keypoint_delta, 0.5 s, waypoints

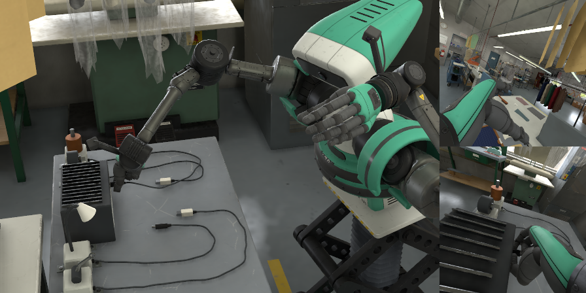R -307 1037 1529, -34 94 0, -1 0 100, 0, tips 14 37 105, 18 58 108, 6 45 63, -10 43 56, -22 42 51. L 131 573 1036, -93 34 -15, 0 41 91, 96, tips 15 12 123, 21 -106 124, 4 -106 125, -13 -107 122, -28 -104 102. Base. Camera 1076, -2 51 86, 100 3 0

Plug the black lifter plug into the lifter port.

R488500498498500505501500505t508528478i507471477m500500500r500500500l500500500 L497500500501501500500501500 B500500500
